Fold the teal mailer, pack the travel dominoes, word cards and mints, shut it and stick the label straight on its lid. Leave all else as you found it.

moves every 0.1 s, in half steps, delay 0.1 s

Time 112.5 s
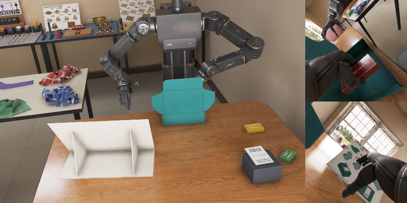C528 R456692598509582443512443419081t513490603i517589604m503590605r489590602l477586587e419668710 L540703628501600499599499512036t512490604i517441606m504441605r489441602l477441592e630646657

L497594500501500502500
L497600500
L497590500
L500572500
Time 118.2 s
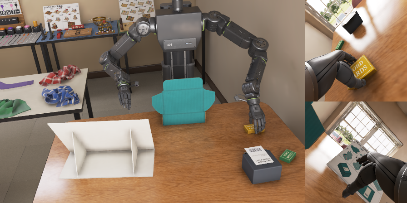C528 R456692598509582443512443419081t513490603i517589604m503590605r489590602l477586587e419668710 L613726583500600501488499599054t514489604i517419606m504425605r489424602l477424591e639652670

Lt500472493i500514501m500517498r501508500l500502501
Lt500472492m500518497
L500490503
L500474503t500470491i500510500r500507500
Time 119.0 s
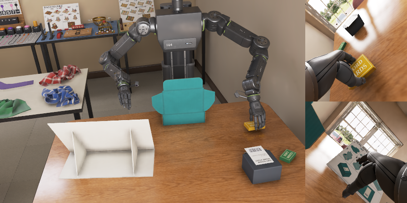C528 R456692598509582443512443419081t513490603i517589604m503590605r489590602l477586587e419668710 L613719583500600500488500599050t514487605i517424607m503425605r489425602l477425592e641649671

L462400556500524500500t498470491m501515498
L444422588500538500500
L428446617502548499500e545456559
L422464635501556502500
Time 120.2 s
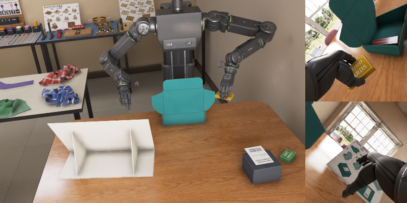C528 R456692598509582443512443419081t513490603i517589604m503590605r489590602l477586587e419668710 L582699630501600499557500582050t512487605i517424607m503425605r489425602l477425592e656636690

L338508505501560502500
L333506492501560502500
L331506486501560502500
L329506484500560500500
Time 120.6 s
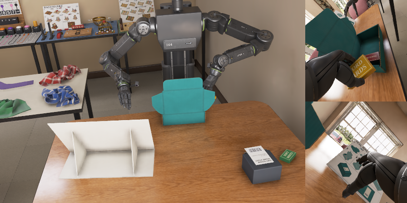C528 R456692598509582443512443419081t513490603i517589604m503590605r489590602l477586587e419668710 L558701633500600500580500560050t511487605i517424607m503425605r489425602l477425592e646644674

L327506484500560500500
L332506484498558501500e359514394
L351504485498552501500
L382502490498542501500
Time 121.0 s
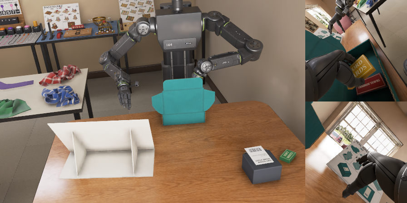C528 R456692598509582443512443419081t513490603i517589604m503590605r489590602l477586587e419668710 L528703630501600501596499527050t511487605i517424607m503425605r489425602l477425592e620649652

L422500494500526503500t501470491m501516498r501507500
hold
hold
hold
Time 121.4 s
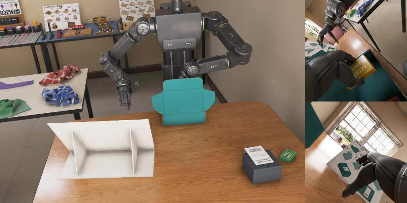C528 R456692598509582443512443419081t513490603i517589604m503590605r489590602l477586587e419668711 L516703629500600501599500512050t512487604i518424607m504425605r489424602l477425592e611650648

L501498502498500501500
hold
hold
L507526500500502500500
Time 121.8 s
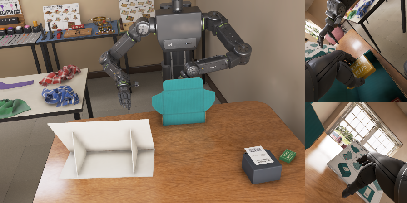C528 R456692598509582443512443419081t513490603i517589604m503590605r489590602l477586587e419668710 L516703629500600500599500512050t512487604i518424607m504425605r489424602l477425592e611650648

L510552497500504500500
L510580497
L508592497
L504592499
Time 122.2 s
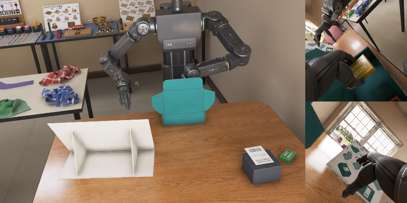C528 R456692598509582443512443419081t513490603i517589604m503590605r489590602l477586587e419668710 L516709628500600500599500511050t512487604i518424607m504425605r489424602l477425592e610652649

L503582500
L501558502
L502538503
L502520503
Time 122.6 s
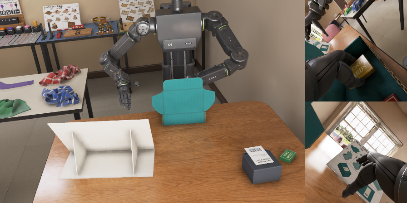C528 R456692598509582443512443419081t513490603i517589604m503590605r489590602l477586587e419668710 L517723628500600500599500510050t512487604i518424607m504425605r489424602l477425592e608659651

hold
Lt502470492i499509501
hold
hold
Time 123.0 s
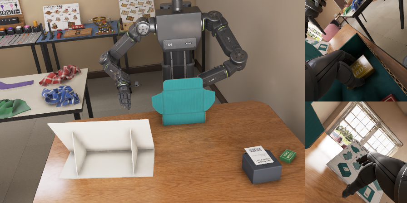C528 R456692598509582443512443419081t513490603i517589604m503590605r489590602l477586587e419668710 L517725628500600500599500510050t512487604i517424607m504425605r489424602l477425592e607660652

L501498502t500484497i500505500m501508499r500503500
L501496502t499500500i501500500m500500501r500500501
Lt500501500i500499500m500499500r500499500l500499500
L501494502t500501500i500498500m500498500r500498500l500498499
L501492502t500501500i500498500m500498500r500498500l500497499
L501484502t500502500i500497500m500497500r500497500l500497499
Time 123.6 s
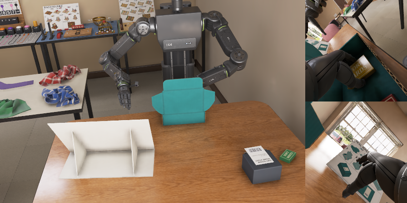C528 R456692598509582443512443419081t513490603i517589604m503590605r489590602l477586587e419668710 L517725628500600500599500510055t512490605i518422607m504422606r489422602l477425592e607660652

L501454502t500511500i500494499m500492500r500492500l500494497e509474488
L504422502t500517499i500493498m500489499r500489500l500493497
L510398503500498500500i500494498m500493499r500493499l499493497
L522394506500496500500t501508500i500495499m500499500r500498499
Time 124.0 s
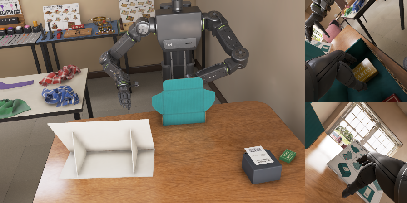C528 R456692598509582443512443419081t513490603i517589604m503590605r489590602l477586587e419668710 L517717628500600500599500511075t512502604i518416606m504413605r489413603l478419589e609657651

L556410508498486501500m500502500r500502500
L591434511498474504500i500496499r500502500
L629458515498462504500
L655476518498456507500t500499500
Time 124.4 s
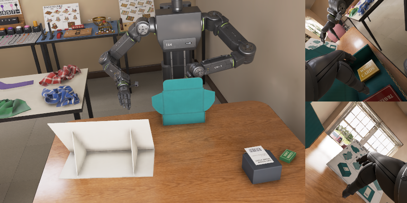C528 R456692598509582443512443419081t513490603i517589604m503590605r489590602l477586587e419668711 L528703629498600498598502522081t513507604i518411604m504414605r489414602l476415587e623649654

L667484521498452507500i500501500
L671490520496450505500i500502501e633460625
L671490520496450505500i500502501
L673492519496450505500
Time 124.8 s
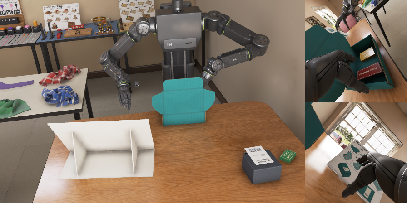C528 R456692598509582443512443419081t513490603i517589604m503590605r489590602l477586587e419668711 L551701631496600496590506543080t513506604i518414605m504414605r489414602l476415587e639646667

L672488515496450505500
L670484506496450505500
L666476490496450505500
L661470473496450505500
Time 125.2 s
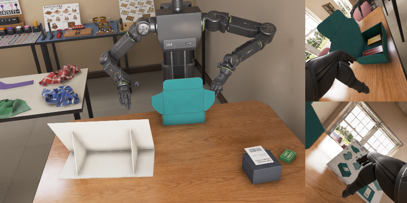C528 R456692598509582443512443419081t513490603i517589604m503590605r489590602l477586587e419668710 L581699632493599492572510568079t513506604i518415606m504414605r489414602l476415587e657634693

L659462455496448505500
L652458445496450505500
L612466455498464504500
hold
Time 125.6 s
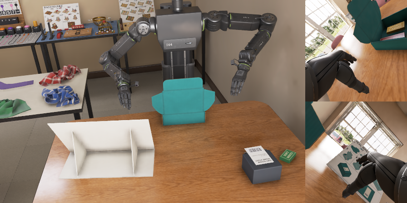C528 R456692598509582443512443419081t513490603i517589604m503590605r489590602l477586587e419668710 L604693624493599489552513585079t513506604i518415606m504414605r489414602l476415587e660625704

L524490489498492501500
L508496497499496498500
hold
hold
